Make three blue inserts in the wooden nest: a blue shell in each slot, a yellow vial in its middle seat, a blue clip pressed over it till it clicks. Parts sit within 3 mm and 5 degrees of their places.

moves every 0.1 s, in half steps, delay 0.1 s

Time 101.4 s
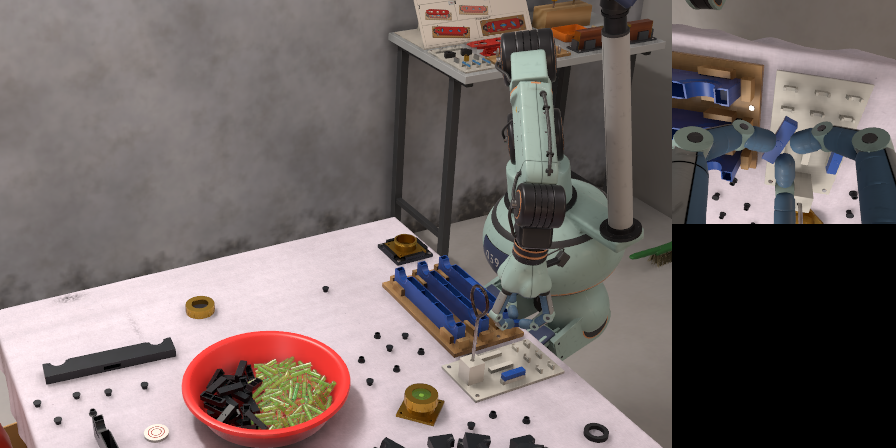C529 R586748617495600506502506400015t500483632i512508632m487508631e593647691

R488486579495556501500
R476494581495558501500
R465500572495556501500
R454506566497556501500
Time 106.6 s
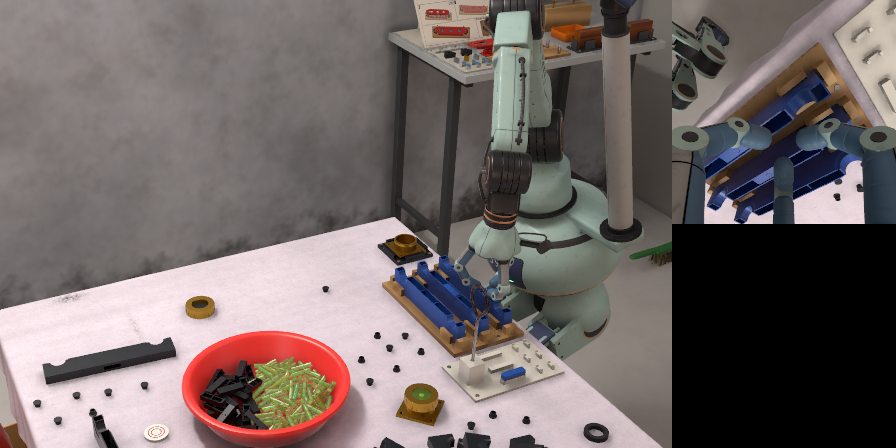C529 R578748640494600502436498423025t500480633i517510633m482510633e590635711

R551498421506446497500
R542500413506444497500
R528504412506444497500
R519510412506444497500
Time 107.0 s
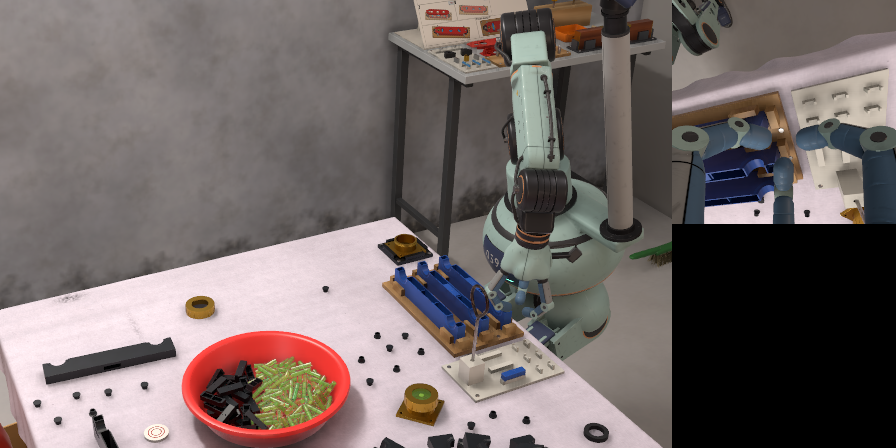C529 R588748622495600505474503404025t500480633i517510633m482510633e593642697

R507516413505444496500
R493522417505444496500
R480526423505446496500
R473530428505448496500
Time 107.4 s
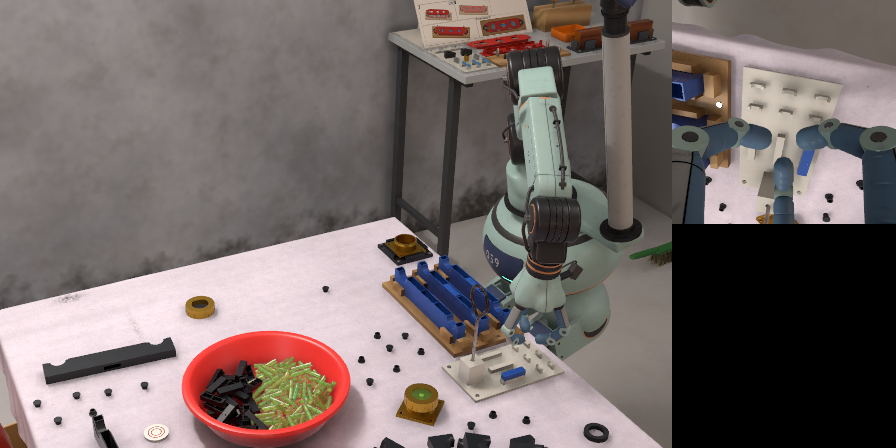C529 R589751604495600508515508402025t500480633i517510633m482510633e595655682

R469528442504458498500
R471522458501468498500
R482514475501480498500
R493506491500492500500
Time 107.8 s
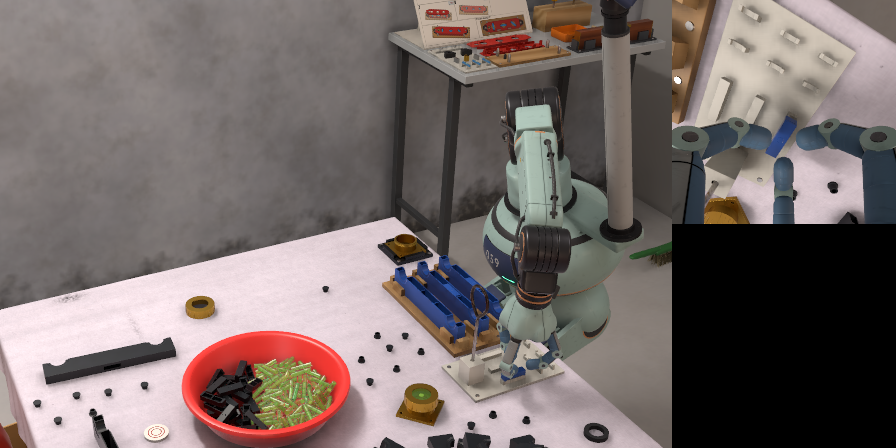C529 R583757593495599509543511410025t500480633i517510633m482510633e594671671

hold
R500498500
hold
hold
R500506500
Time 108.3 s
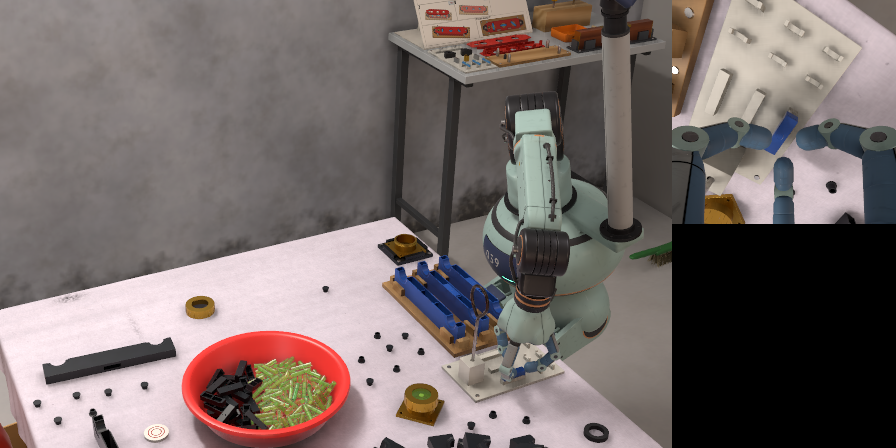C529 R583757592495599509545511411025t500480633i517510633m482510633e594673670

R500514500
R498516499
R498514499
R500510500
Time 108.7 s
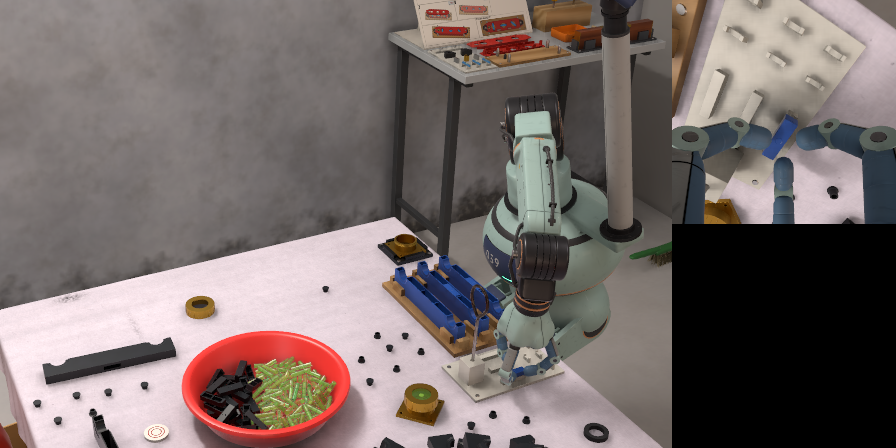C529 R583759592495599509545511411025t500480633i517510633m482510633e594673670

hold
hold
Rt500502500i499499500m501500500
Rt500505500i496497500m504498500
Rt500505500
